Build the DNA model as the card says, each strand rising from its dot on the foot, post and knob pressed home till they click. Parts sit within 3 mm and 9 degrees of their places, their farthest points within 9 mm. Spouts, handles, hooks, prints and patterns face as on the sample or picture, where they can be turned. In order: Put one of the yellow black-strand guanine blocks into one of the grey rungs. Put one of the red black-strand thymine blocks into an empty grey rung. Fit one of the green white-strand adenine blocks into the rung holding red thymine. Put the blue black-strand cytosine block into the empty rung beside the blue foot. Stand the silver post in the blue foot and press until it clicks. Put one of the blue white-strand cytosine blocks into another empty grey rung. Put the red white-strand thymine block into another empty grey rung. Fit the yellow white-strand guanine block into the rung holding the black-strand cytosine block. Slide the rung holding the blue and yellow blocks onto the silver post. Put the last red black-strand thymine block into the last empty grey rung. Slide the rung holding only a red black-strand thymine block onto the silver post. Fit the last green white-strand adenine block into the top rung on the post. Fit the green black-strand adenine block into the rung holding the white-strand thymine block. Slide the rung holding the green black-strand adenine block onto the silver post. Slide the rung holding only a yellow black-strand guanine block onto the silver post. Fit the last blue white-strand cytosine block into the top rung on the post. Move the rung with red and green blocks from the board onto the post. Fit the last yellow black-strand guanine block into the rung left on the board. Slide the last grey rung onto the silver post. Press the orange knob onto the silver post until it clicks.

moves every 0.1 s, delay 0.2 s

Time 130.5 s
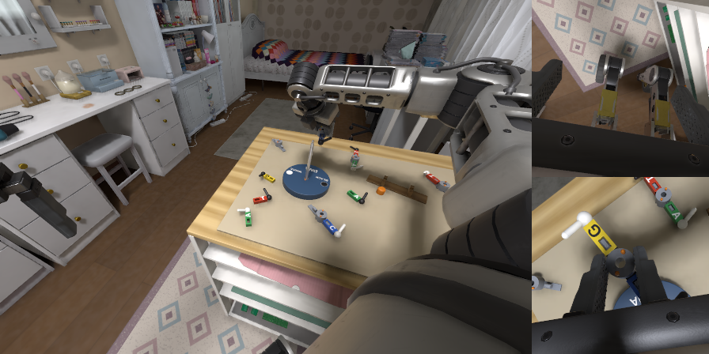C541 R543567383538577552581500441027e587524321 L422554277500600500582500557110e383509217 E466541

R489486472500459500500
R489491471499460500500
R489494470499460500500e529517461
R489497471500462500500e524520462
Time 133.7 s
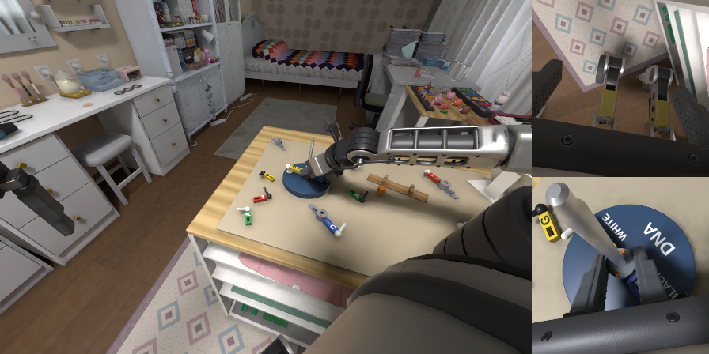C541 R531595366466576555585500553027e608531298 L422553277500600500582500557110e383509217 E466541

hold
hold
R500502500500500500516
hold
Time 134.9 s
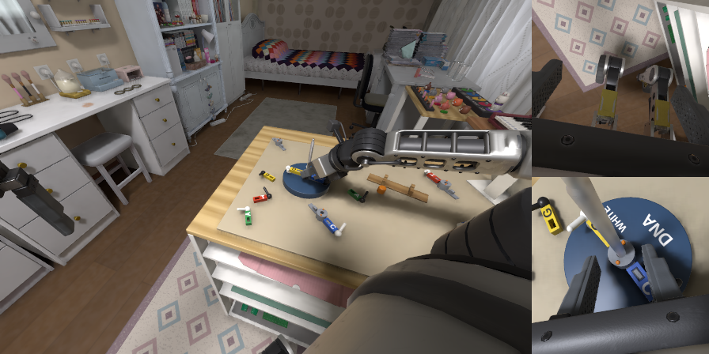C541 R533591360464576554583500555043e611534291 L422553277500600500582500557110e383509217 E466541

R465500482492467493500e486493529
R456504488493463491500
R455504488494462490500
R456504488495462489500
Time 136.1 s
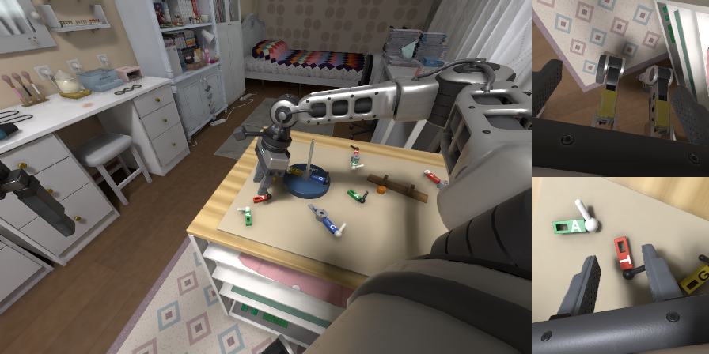C541 R494592344472596492472500596043e577524327 L422553277500600500582500557110e383509217 E466541

hold
R500508500500500500490
R500517500
R500522500
R500521500
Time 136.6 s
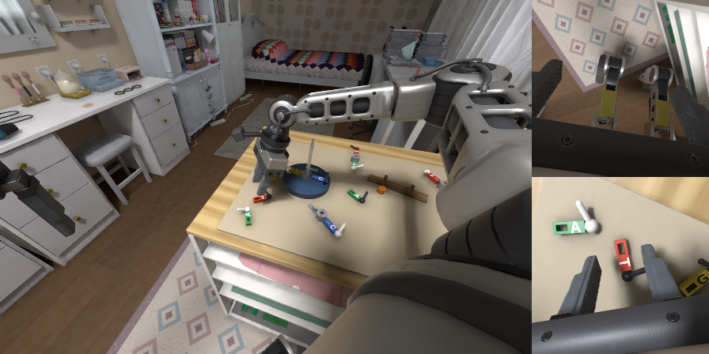C541 R494594345472596492472500596033e576526327 L422553277500600500582500557110e383509217 E466541

R500518499
R500514500
R500507500
hold
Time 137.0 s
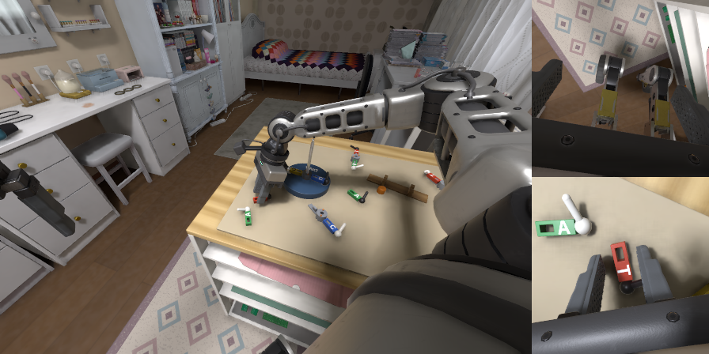C541 R494603344472596492472500596033e575528328 L422553277500600500582500557110e383509217 E466541

R500500500
hold
R500500500500500500477
hold
hold
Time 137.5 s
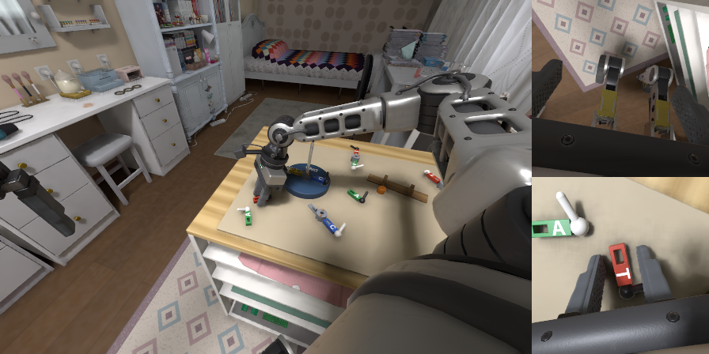C541 R494604345472596492472500596033e574528328 L422553277500600500582500557110e383509217 E466541

hold
R500498500
R500490500500500500495
R501480503500502500500
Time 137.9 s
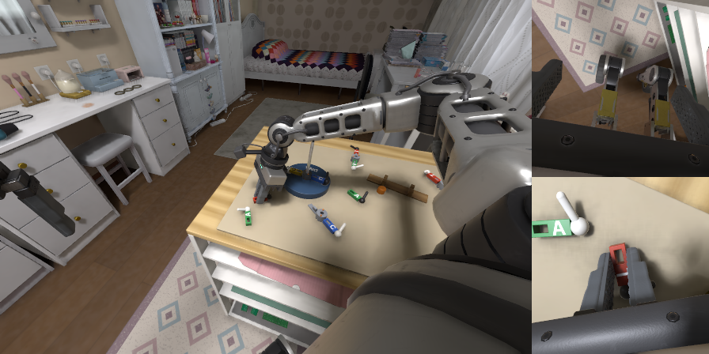C541 R494604344472596492472500596014e575528328 L422553277500600500582500557110e383509217 E466541

R505475518500511500500
R510475536500521500500
R515485552500529500500
R518495562500535500500e499496500
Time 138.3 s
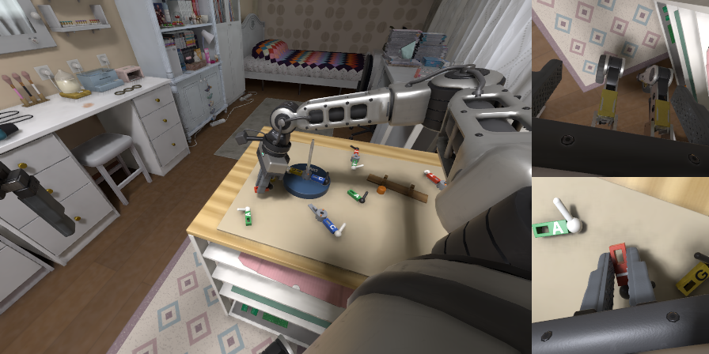C541 R496594353471596496489500599014e577526327 L422553277500600500582500557110e383509217 E466541

R520500565500537500500e493497503
R521500566501538500500e487499506
R521502566501538500500e480501509
R521502566501537500500e473503511
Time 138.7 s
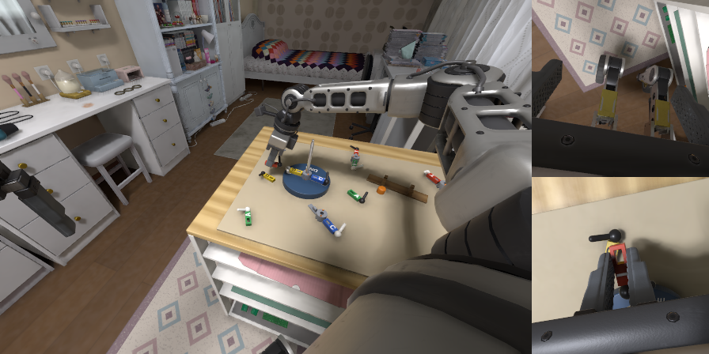C541 R505593380473596512542501591014e574525328 L422553277500600500582500557110e383509217 E466541

R520501562501535499500e467502510
R518501555501532499500
R514500543501525499500
R510500530501517500500
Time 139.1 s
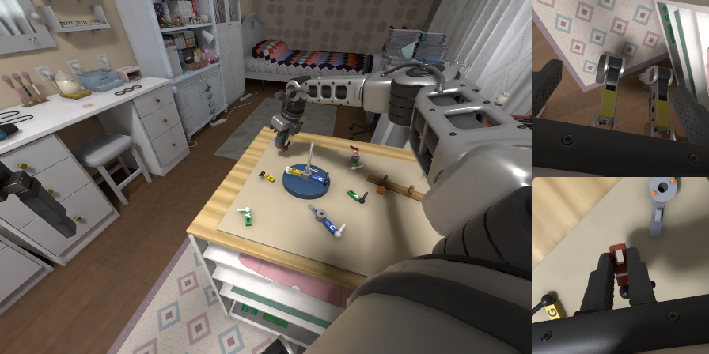C541 R514593407483596524582501557014e560527333 L422554276500600500582500557110e383509217 E466541

R505501515501509500500
R501501505
hold
hold
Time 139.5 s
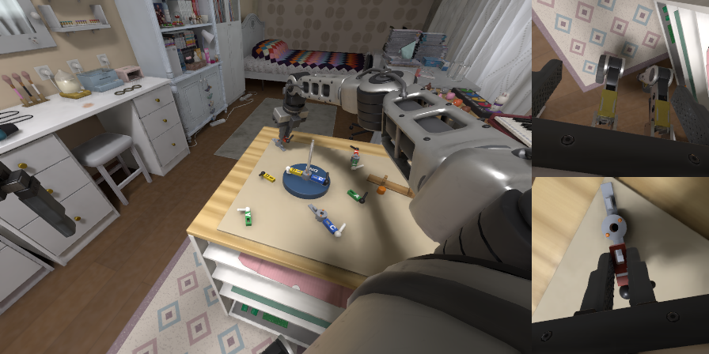C541 R517593415487595527591500542014e551529334 L422554277500600500582500557110e383509217 E466541

R499506499
R498511498
R498513498
R499513499
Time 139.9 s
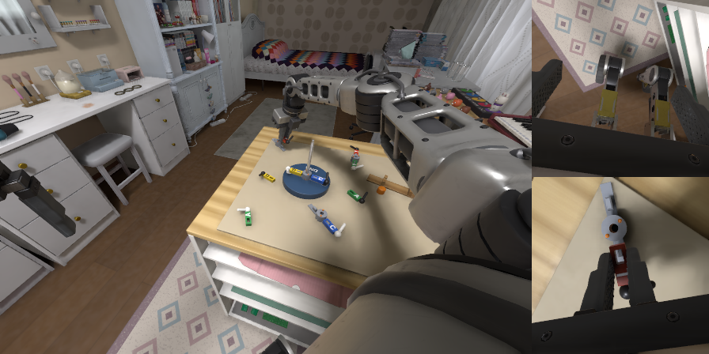C541 R516596415487595527591500542014e551530334 L422554277500600500582500557110e383509217 E466541

R500512500
R500510500
R500510500
R499509500
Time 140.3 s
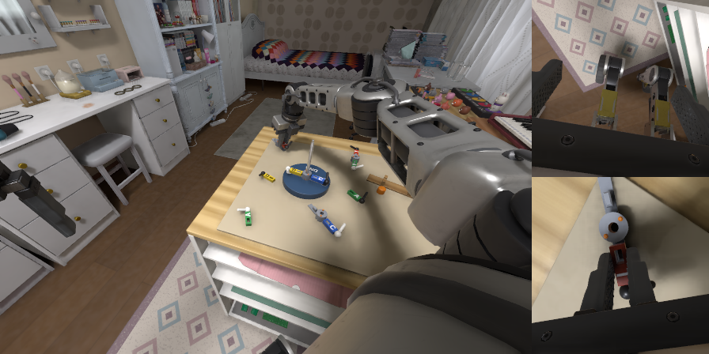C541 R516601414487595527590500543014e550533334 L422554277500600500582500557110e383509217 E466541

R499506500
hold
R501501500
hold
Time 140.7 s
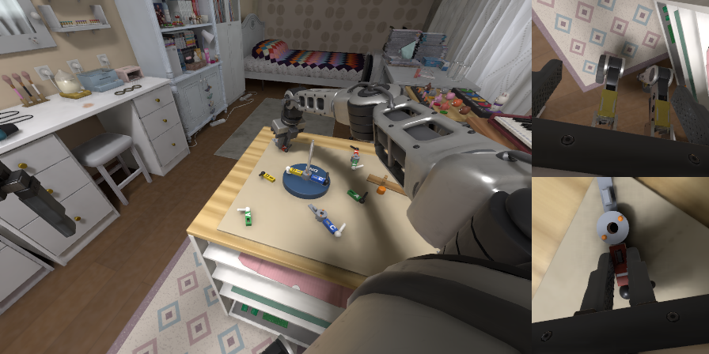C541 R516603415487595527590500543014e549534335 L422554277500600500582500557110e383509217 E466541

R501501500499500499519
hold
R499500500500500500500
R499499500
R500498500
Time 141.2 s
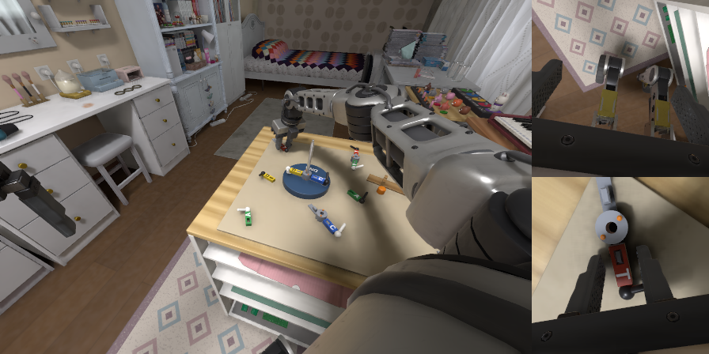C541 R516604414488596526590500543033e548535334 L422554277500600500582500557110e383509217 E466541

R500493500
R500486501501500501500
R498479506507500503500
R495475512514500506500
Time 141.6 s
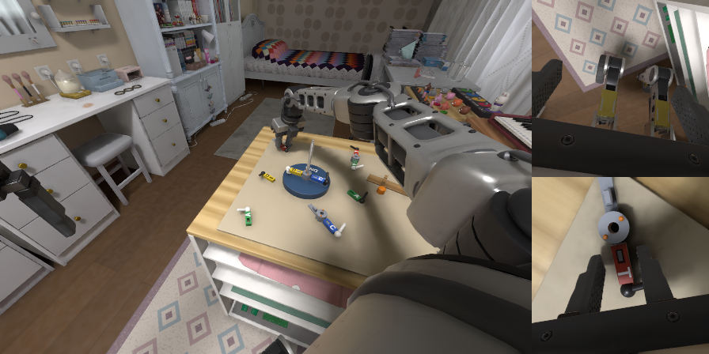C541 R516600415487595527590500543033e550533334 L422554277500600500582500557110e383509217 E466541

R494478515518500508500
R494485515519500509500
R494490511516500508500
R495493507511500506500
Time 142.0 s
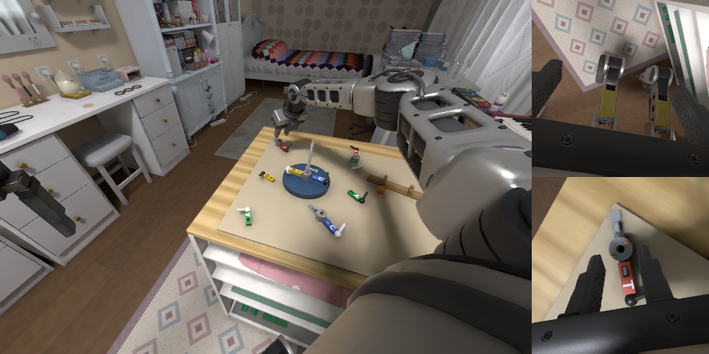C541 R514591421477584550591499542033e561529333 L422554277500600500582500557110e383509217 E466541

R498497504
hold
hold
R499500500501499500500
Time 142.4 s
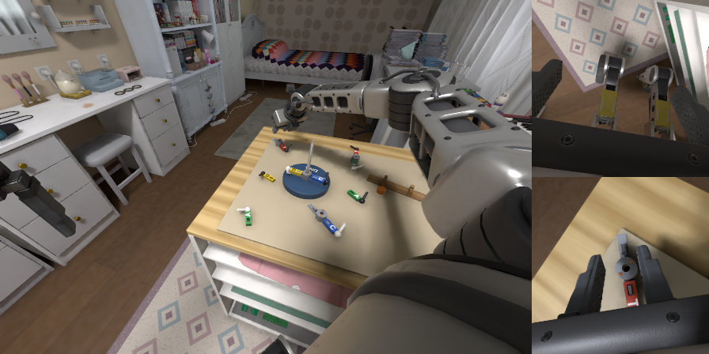C541 R512590423473577557591500542033e564529332 L422554277500600500582500557110e383509217 E466541

hold
R500500500500500500500
R501502500500501500510
R501509500
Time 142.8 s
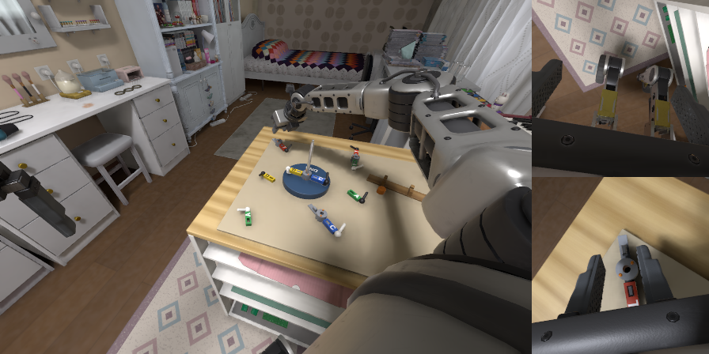C541 R512590423473577558590500543033e565529332 L422554277500600500582500557110e383509217 E466541

R501517499500502500500
R500521500
R500522500
R500518500
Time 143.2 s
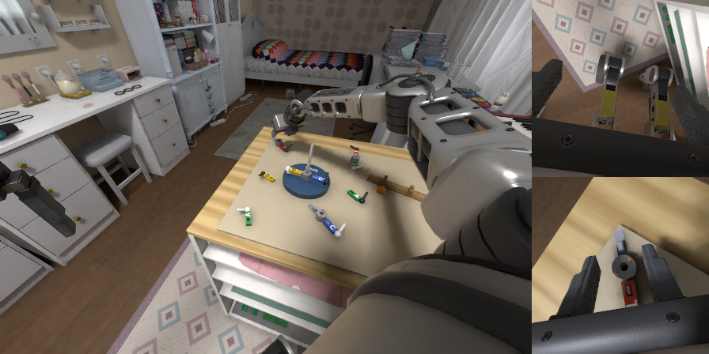C541 R512596422474577559591500541043e563531332 L422554277500600500582500557110e383509217 E466541

R500513500
R500507500
hold
hold
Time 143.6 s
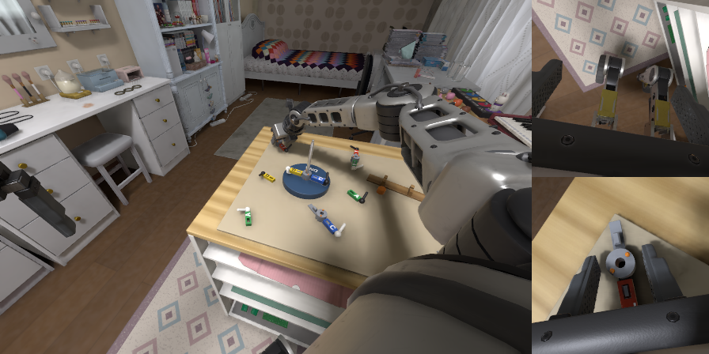C541 R513602422474577559591500541043e562534332 L422554277500600500582500557110e383509217 E466541

hold
R500500500500500500478
hold
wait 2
R500495500
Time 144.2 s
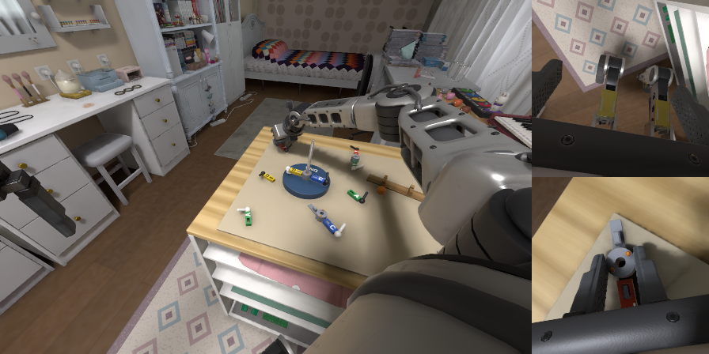C541 R513602422474577559591500541027e562534332 L422554277500600500582500557110e383509217 E466541

R500486500500500500493
R502474495500497500504
R505464487500492500500
R511459476500486500500e538482486
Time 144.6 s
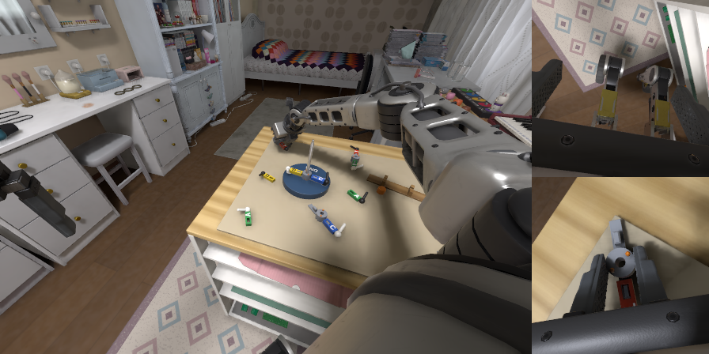C541 R513598422474577558591500542027e565531332 L422554277500600500582500557110e383509217 E466541

R515460464499479500500e547485478
R518462455499475500500
R519463452500473501500
R519463451500471501500
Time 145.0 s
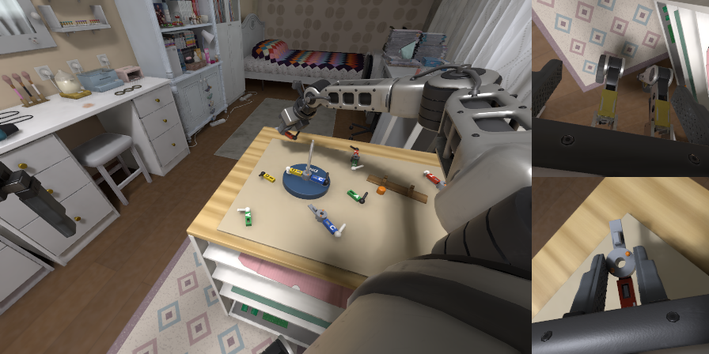C541 R518580410460577550578499562027e584525323 L422554277500600500582500557110e383509217 E466541

R520465449499471500500
R522469446499470500500
R524474444499468500500
R524481444500468500500
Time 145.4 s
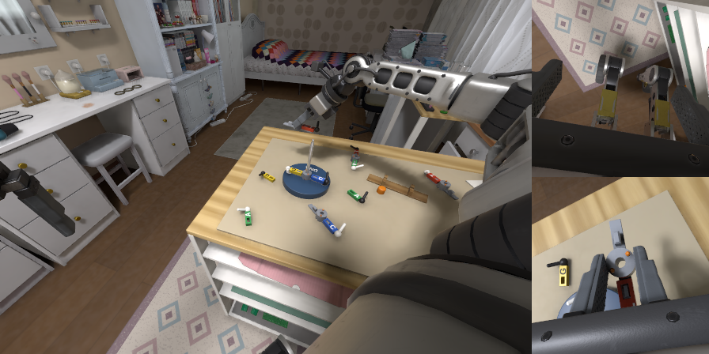C541 R527565388443577530546500589027e599527310 L422553277500600500582500557110e383509217 E466541

R523491446500469500500
R520498455499474500500
R515503467499481501500
R509504480499489500500
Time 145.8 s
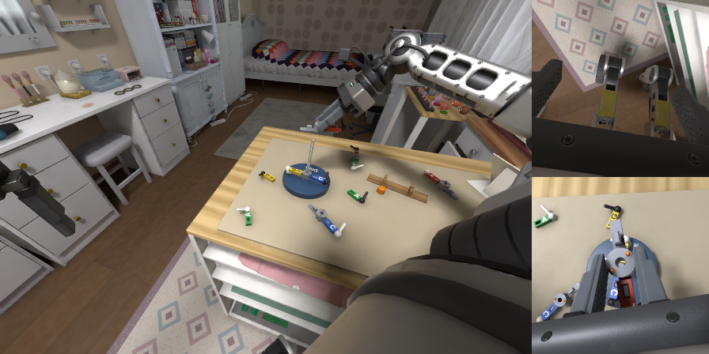C541 R537558364436577502502499600027e607530300 L422553277500600500582500557110e383509217 E466541

R504503492
R501501499499499500500
hold
hold
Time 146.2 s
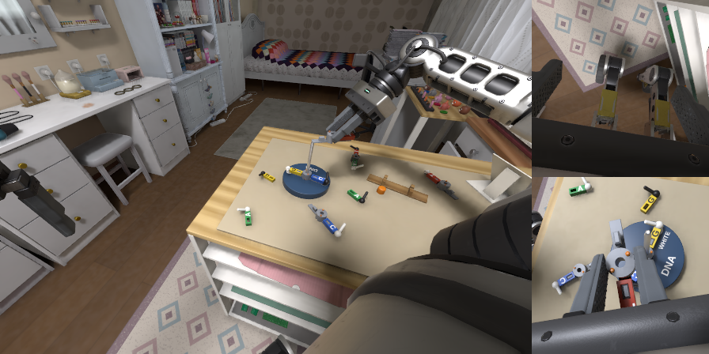C541 R540559357436576492488500599027e608531298 L422553277500600500582500557110e383509217 E466541

R491501507501500500500
R482502513501499499500
R481502514
R485502512501500500500
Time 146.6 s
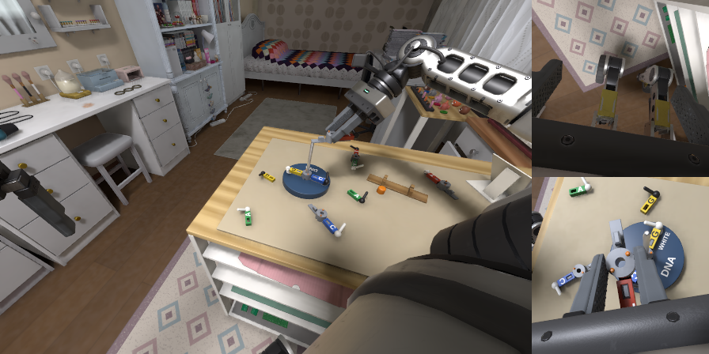C541 R538559359436576492488500599027e605530302 L422553277500600500582500557110e383509217 E466541

R490502509
R492502506
R495502504
R497502502
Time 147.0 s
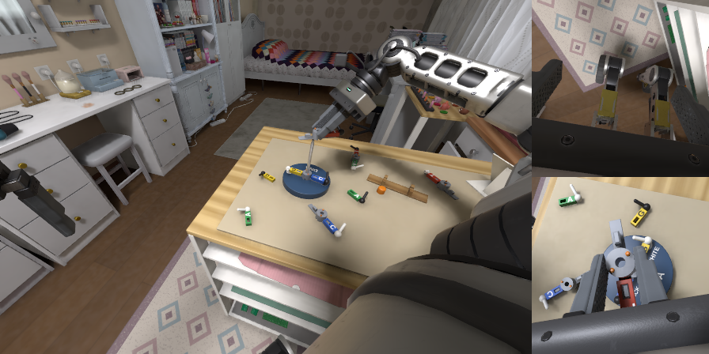C541 R532560364436577492487499599027e602528306 L422553277500600500582500557110e383509217 E466541

R499505501
R500508500
R500511500
R500513500
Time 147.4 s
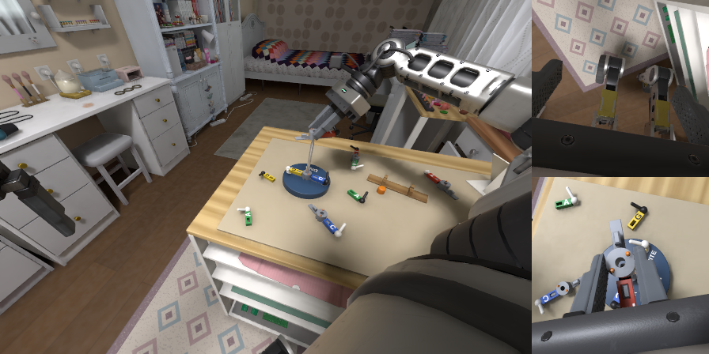C541 R531562365436577493487499599027e602528307 L422553277500600500582500557110e383509217 E466541

R500517500
R500521500
R500525500
R500528500
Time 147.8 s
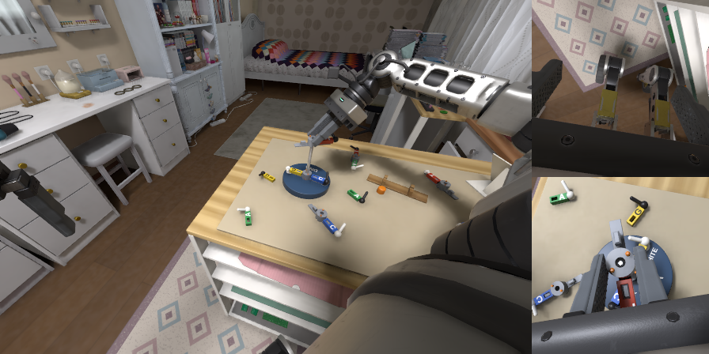C541 R531569365436577492487499599027e602529307 L422553277500600500582500557110e383509217 E466541

R500530500
R500529500
R500526500
R500522500
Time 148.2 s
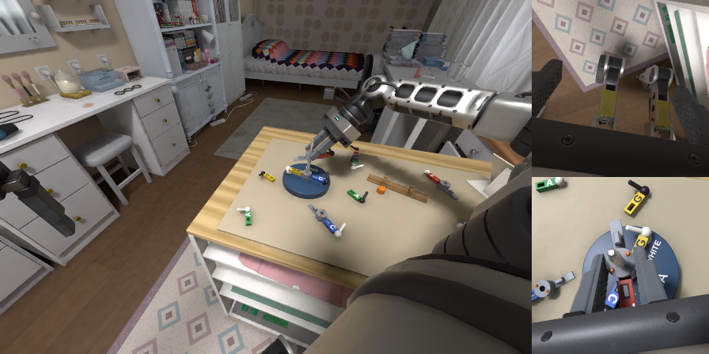C541 R531581365436577492487499599027e602530307 L422553277500600500582500557110e383509217 E466541

R500516500
R500510501
R500506501
R500504500
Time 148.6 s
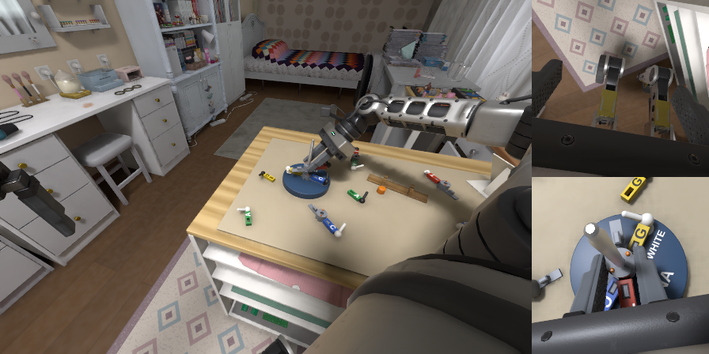C541 R531590365436577493487499599027e601530308 L422553277500600500582500557110e383509217 E466541

R500503500
hold
hold
R500501500500500499516
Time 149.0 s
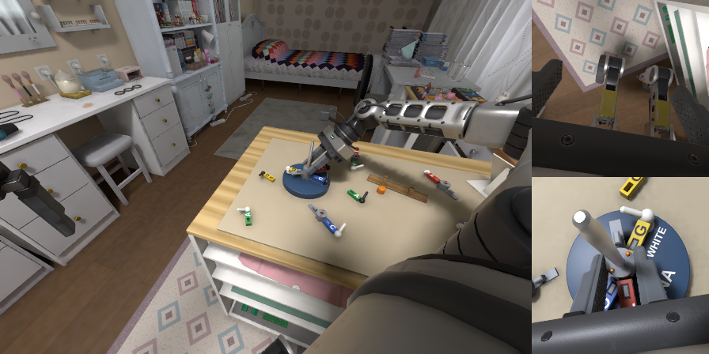C541 R531592365436577493487499599027e600530309 L422553277500600500582500557110e383509217 E466541

hold
hold
R500500500
R504495501
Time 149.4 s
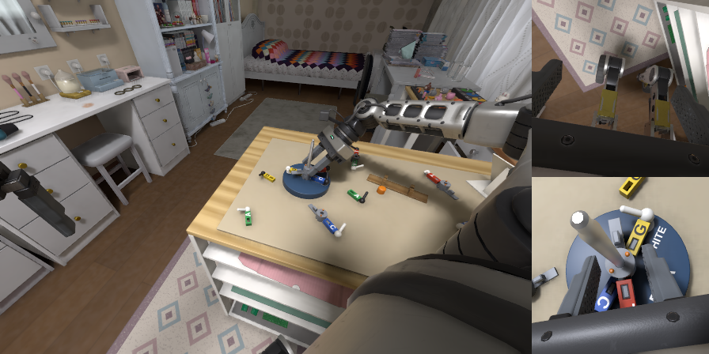C541 R531592365437577493487499599043e600530309 L422553277500600500582500557110e383509217 E466541

R510488501
R519481498500498500500
R528475491501494499500
R521476475501486497500
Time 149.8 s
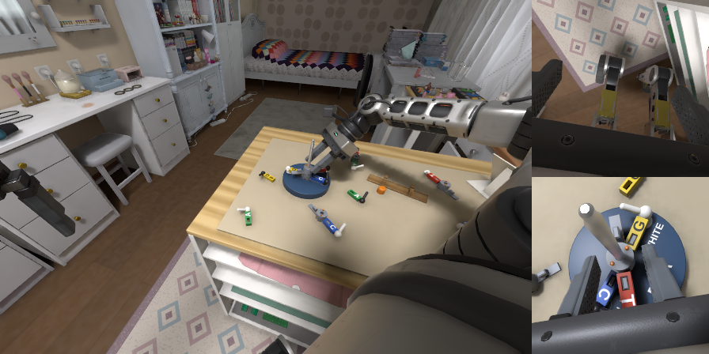C541 R535587365437577492486499599043e602530306 L422553277500600500582500557110e383509217 E466541

R499483454501476494500
R478493446503468492500
R464501450504463491500
R455507460505460492500
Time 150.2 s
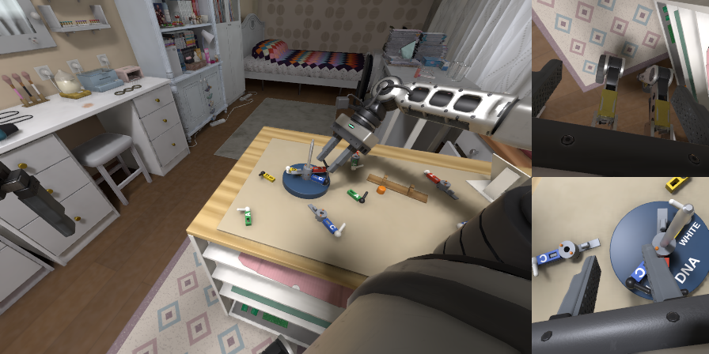C541 R536579348449582476455498589043e605530302 L422553277500600500582500557110e383509217 E466541

R449511469506460493500
R447514476507461494500e450496545 Le500500500
R445516481508462495500
R446516485509464497500
